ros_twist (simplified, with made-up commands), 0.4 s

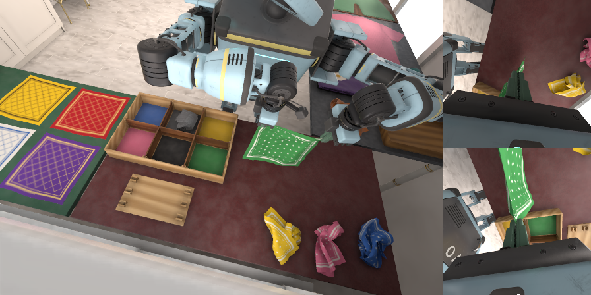R 343 46 272, -19 2 -98, 98 -1 -19, 2. L 343 260 268, -18 -1 -98, 96 21 -18, 2. Base. Camera 785 -43 793, -51 -4 -86, -22 97 9

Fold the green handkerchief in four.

right_twist: {linear: {x: -0.127, y: 0.000, z: 0.035}, angular: {x: -0.01, y: 0.27, z: 0.02}}
right_gripper: {position: 0.001}
left_twist: {linear: {x: -0.124, y: -0.001, z: 0.034}, angular: {x: 0.01, y: 0.25, z: 0.01}}
left_gripper: {position: 0.001}
cmd_vel: {linear: {x: 0.000, y: 0.000}, angular: {z: 0.000}}
